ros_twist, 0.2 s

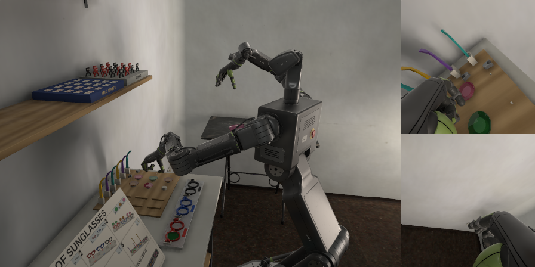R 481 -179 452, 0 0 -100, 100 0 0, 96, tips 15 -12 123, 21 106 124, 4 106 125, -13 107 122, -28 104 102. L 596 271 52, 0 1 -100, -87 -49 0, 34, tips 15 -13 110, 15 -81 111, 7 -43 74, -10 -40 66, -22 -39 60. Base. Camera -480 1206 782, 60 -73 -34, -77 -64 1

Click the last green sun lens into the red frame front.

right_twist: {linear: {x: 0.000, y: 0.000, z: 0.000}, angular: {x: 0.00, y: 0.00, z: 0.00}}
right_gripper: {position: 0.096}
right_thumb: {thumb_x: 0.000, thumb_y: 0.000, thumb_z: 0.000}
right_index: {index_x: 0.000, index_y: 0.000, index_z: 0.000}
right_middle: {middle_x: 0.000, middle_y: 0.000, middle_z: 0.000}
right_ring: {ring_x: 0.000, ring_y: 0.000, ring_z: 0.000}
right_little: {little_x: 0.000, little_y: 0.000, little_z: 0.000}
left_twist: {linear: {x: 0.000, y: -0.002, z: -0.074}, angular: {x: 0.01, y: 0.00, z: 0.02}}
left_gripper: {position: 0.034}
left_thumb: {thumb_x: 0.000, thumb_y: 0.000, thumb_z: 0.000}
left_index: {index_x: 0.000, index_y: 0.000, index_z: 0.000}
left_middle: {middle_x: 0.000, middle_y: 0.000, middle_z: 0.000}
left_ring: {ring_x: 0.000, ring_y: 0.000, ring_z: 0.000}
left_little: {little_x: 0.000, little_y: 0.000, little_z: 0.000}
cmd_vel: {linear: {x: 0.000, y: 0.000}, angular: {z: 0.00}}
